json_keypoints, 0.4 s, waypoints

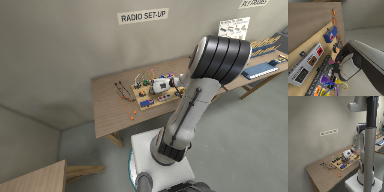R 527 -91 55, 67 6 -74, -10 99 -1, 0, tips 24 53 155, 26 80 157, 9 61 101, -14 57 90, -30 55 81. Base. Camera 11 138 715, 57 -14 -81, -25 -97 0
{"arm": {"points": [446.9, -98.8, 144.0, 528.0, -101.2, 55.0, 526.0, -81.3, 54.9], "thumb": [23.5, 53.0, 154.7], "index": [25.8, 79.8, 157.1], "middle": [9.4, 61.3, 100.9], "ring": [-13.6, 57.3, 89.7], "little": [-29.6, 55.5, 80.8]}, "base": [0.0, 0.0, 0.000]}

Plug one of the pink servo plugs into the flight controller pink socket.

{"arm": {"points": [446.2, -99.2, 134.3, 527.0, -101.6, 45.1, 525.0, -81.7, 45.0], "thumb": [27.6, 76.9, 141.8], "index": [30.8, 57.6, 143.3], "middle": [9.5, 61.7, 93.6], "ring": [-14.1, 58.2, 83.1], "little": [-29.5, 57.4, 75.2]}, "base": [0.0, -0.1, 0.000]}
